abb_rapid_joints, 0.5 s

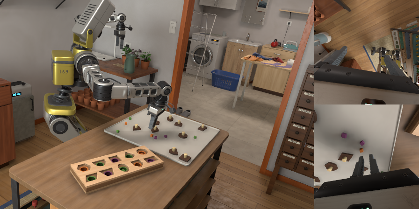R joints 101 93 -101 100 -84 96 53, 320 -484 76, -11 11 -99, -72 -70 1, 17. L joints -11 121 24 89 120 -100 11, 378 437 288, 0 0 -100, 0 -100 0, 110. Torso joints 330. Base. Camera -206 -1641 690, 39 84 -36, 92 -37 13
T_ROB_R: MoveAbsJ [100.7,92.9,-100.6,99.6,-83.6,96.0,53.0], vmax, fine, tool0;
T_ROB_R: g_MoveTo 16.8;
T_ROB_L: MoveAbsJ [-10.7,120.7,23.6,88.9,120.4,-100.2,11.0], vmax, fine, tool0;
T_ROB_L: g_MoveTo 110.0;
Set_torso [330.0];
Set_base [0.0,0.0,0.0];

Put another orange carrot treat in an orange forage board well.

T_ROB_R: MoveAbsJ [98.6,90.6,-102.0,98.8,-82.1,91.9,57.5], vmax, fine, tool0;
